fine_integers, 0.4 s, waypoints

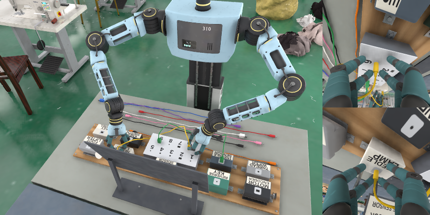R 521 -282 99, 40 10 -91, -49 87 -12, 43, tips 18 -29 130, 19 30 131, -19 12 129, -19 -13 130. L 404 55 93, 8 -43 -90, 97 26 -4, 44, tips 19 30 131, 19 -30 131, -19 -14 131, -19 14 131. Base. Camera 1119 225 1085, -65 -29 -70, -33 94 -7
52136,-28242,9851,-7214,26207,-198,4302,1835,-2947,13043,1857,2975,13109,-1857,1152,12933,-1857,-1324,13000,40431,5470,9269,16840,22133,-4273,4414,1856,3017,13141,1857,-3017,13120,-1857,-1422,13101,-1857,1434,13112,0,0,0

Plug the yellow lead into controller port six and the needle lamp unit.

51317,-28483,12153,-7513,26291,-279,4326,1855,-3007,13069,1857,2998,13141,-1857,1195,12870,-1857,-824,13200,40322,6327,11345,16939,22282,-4159,4395,1856,3023,13145,1857,-3006,13155,-1857,-1313,13103,-1857,1437,13028,4,-5,0
